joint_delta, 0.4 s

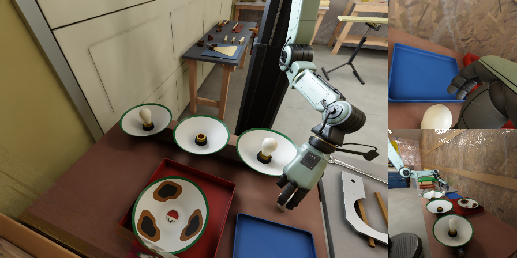R joints -16 18 76 -28 -69 52, 675 96 933, 0 0 -100, 86 -52 0, 68, tips 19 12 149, 31 100 150, 9 99 150, -14 49 79. Torso joints 843. Base. Camera 1023 -114 1460, -69 -23 -69, -32 95 -1

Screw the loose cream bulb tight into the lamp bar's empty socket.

R499502433483561532486t500506500i500492500m500492500r500500499
